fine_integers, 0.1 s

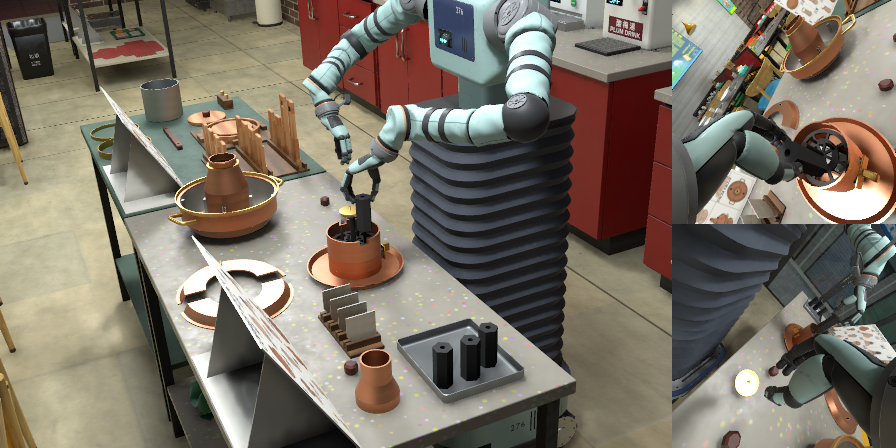R 315 -173 900, 0 1 -100, 1 100 1, 27, tips 13 20 104, 18 59 106, 4 59 105. L 408 162 937, 1 1 -100, -87 50 0, 27, tips 12 -20 104, 17 -60 105, 3 -60 105. Base. Camera 1069 1702 1687, -32 -84 -44, -92 39 -7
31540,-17307,90038,171,31408,104,2692,1278,1962,10428,1755,5941,10556,363,5885,10545,40801,16160,93697,-15692,27097,7,2736,1220,-2021,10407,1735,-5989,10509,327,-6044,10523,0,0,0

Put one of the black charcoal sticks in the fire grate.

31535,-17304,90040,171,31408,101,2705,1289,1939,10430,1753,5947,10554,360,5891,10542,40842,16138,93221,-15787,27047,17,1271,1361,-3179,10157,1687,-5122,10314,344,-5597,10408,-4,-22,-2
